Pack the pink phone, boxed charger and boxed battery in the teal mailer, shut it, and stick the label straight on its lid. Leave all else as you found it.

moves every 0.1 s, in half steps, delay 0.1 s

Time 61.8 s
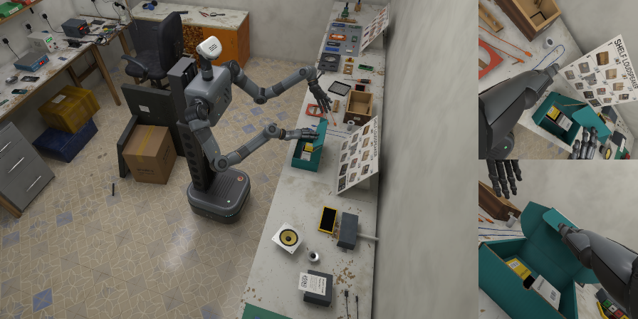C548 R576826573556583496583444496026t558603574i533637602m506654599r478645596e455814525 L606799623489525404438422487027t559397574i533359599m506347602r478356597e518814670

R499526496m500498502 L503500497
R471512501502500507500m500498503 L504500493
R445504505502500509500m500498503r500497503 L502500490
R432498507502502509500r500500501 L502500492
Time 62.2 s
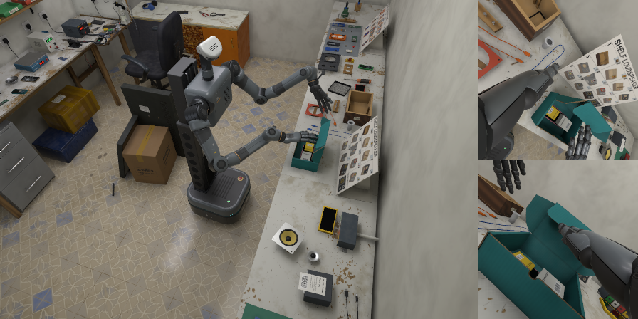C548 R573830573554584497584446495028t558603574i533643597m506653601r478641600e453815525 L607799622489525404438422487027t559397574i533359599m506347602r478356597e518814670

R433492506510506511500m500498502r500503498 L502500492
R442484502522510512500m500501500r500504496e466502487 L502500492
R460476496533514515500m500501499e477502492 L504500493500502500500
R476468490543520517500m500501499r500502497 L504500493
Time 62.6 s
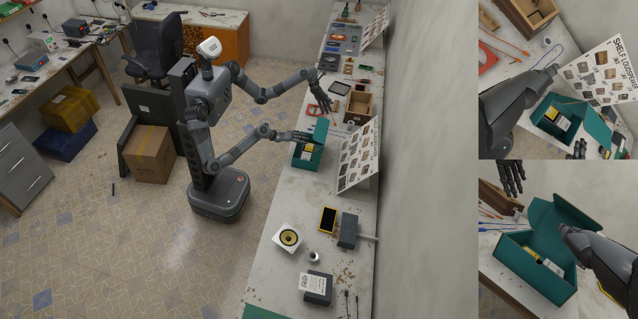C548 R560828574547588504587454485028t558603574i533643597m506653602r478643599e444817523 L607799620489525404439422487027t559397574i533359599m506347602r478356597e518814669

R486464488549522519500m500501498r500503497 L504500491
R489466487549522519500m500503497 L504500491
R489466487549522519500 L505500489
R487466486549524519500r500501498 L505500487
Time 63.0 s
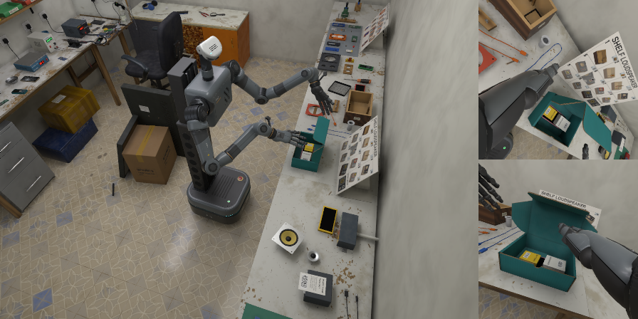C548 R556821572538588529588476458028t558603574i533643597m506653602r478645597e442818525 L608799618488525404438422487027t559397574i533359599m506347602r478356597e519813668

R487468484547524516500m500501498r500500499 L504500484
R490468483547524516500m500500499r500499500 L504500484
R494468474547522518500m500499500 L506500485
R499470465547522518500 L506498485
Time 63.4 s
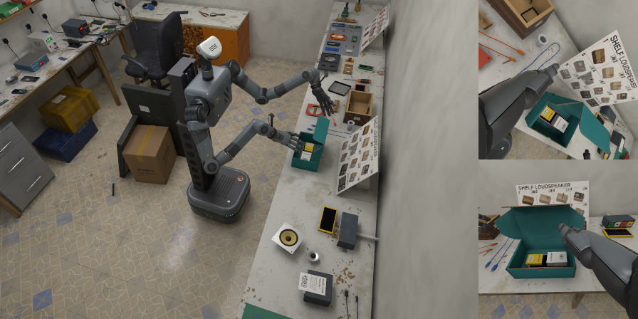C548 R554814570534577554580506440028t558603574i533643597m506653601r478644597e442821529 L610799615488525404438422487027t559397574i533359599m506347602r478356597e520812667

R507472450547522516500e512502509 L506500485
R514472437549524517500e517498506 L506500485
R518470428549524517500 L505500487
R519472426547522516500 L505500489
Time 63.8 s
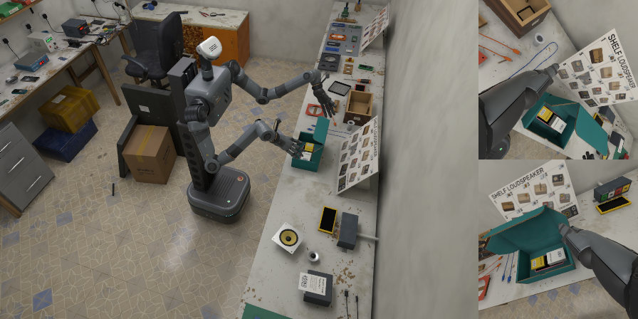C548 R556807559536558573566539436028t558603574i533643597m506653601r478644597e445822532 L611799612488525404438422487027t559397574i533359599m506347602r478356597e521811665

R526474430546520516500 L504500491
R535478437540520514500 L502498492500502500500
R557482444532516512500 L502500492
R578488452525512508500 L504500493
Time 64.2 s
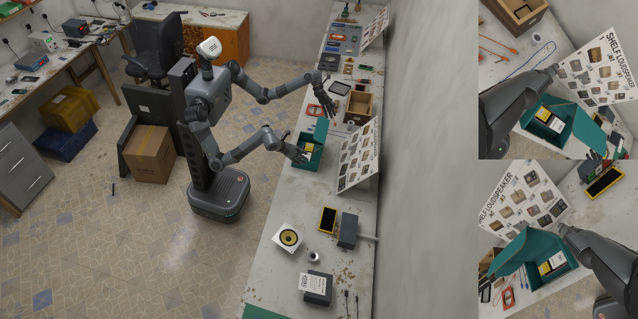C548 R561802546541539582553563444028t558603574i533643597m506653601r478644597e453820533 L612799610487525404438422488027t559397574i533359599m506347602r478356597e522811664

R591490457519510507500 L504502493
R593494460517510506500 L503500495
R576494468511508505500 L503500495
R557496477508506502500 L501498494
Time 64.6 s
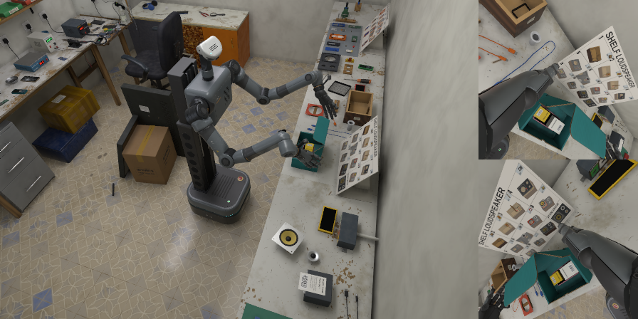C548 R582799536545527585544577453028t558603574i533643597m506653601r478644597e468810531 L613799608487525404438422488027t559397574i533359599m506347602r478356597e523810664

R533498486504506501500 L500498494
hold
hold
hold
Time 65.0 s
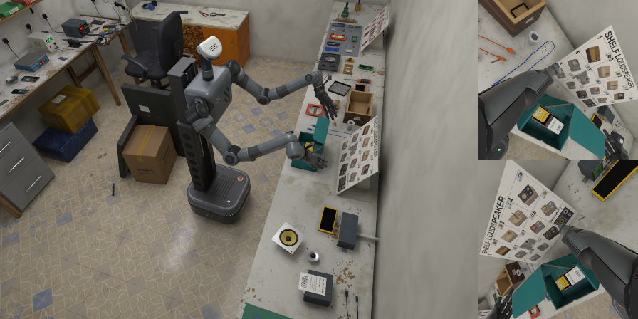C548 R588798534547525585542578454028t558603574i533643597m506653601r478644597e474805531 L613799608487525404438422488027t559397574i533359599m506347602r478356597e523810663

hold
R512502518 L499502481
R520502536 L495502462
R509500546 L481500460
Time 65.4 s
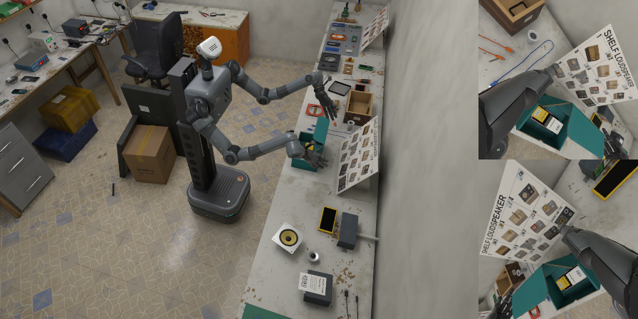C548 R589798536547525585542578454028t558603574i533643597m506653601r478644597e474805532 L612799605487525404438422488027t559397574i533359599m506347602r478356597e523810662

R493500546 L468500471
R482500545 L459498475
R484498546 L459496473e480518499
R495500542 L469498469e490512508
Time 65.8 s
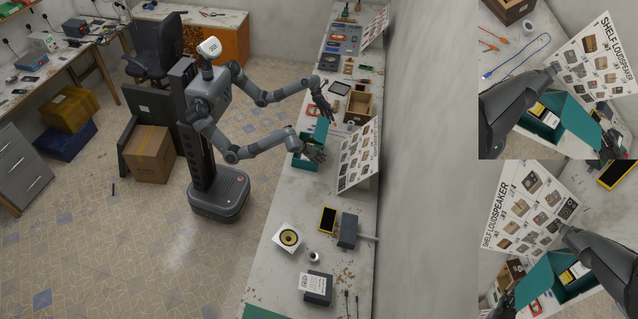C548 R587798546547525584542578453028t558603574i533643597m506653601r478644597e474808535 L606799598487525404438422488027t559397574i533359599m506347602r478356597e520812659

R506500541 L480502466e498504514
R514500534e504496499 L490502465e501498504
R518500534r500501500e503488486 L495500464
R518500527e508488492 L499498465
